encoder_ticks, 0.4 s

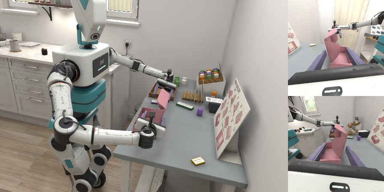R joints 56 53 -64 79 -27 70 -80, 490 -128 1006, -5 98 -17, 97 1 -23, 84. L joints 48 52 -54 84 -34 67 -73, 484 111 1009, -3 -99 -17, -97 -1 24, 84. Torso joints 372. Base. Camera 623 -1055 1554, -19 89 -42, 97 24 7
2681,2653,1317,2949,1739,2840,1139,84,2597,2634,1435,3003,1656,2811,1213,84,372,0,0,2048

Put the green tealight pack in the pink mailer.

2675,2683,1338,2883,1754,2936,1111,84,2587,2672,1461,2947,1684,2900,1178,83,372,0,0,2048
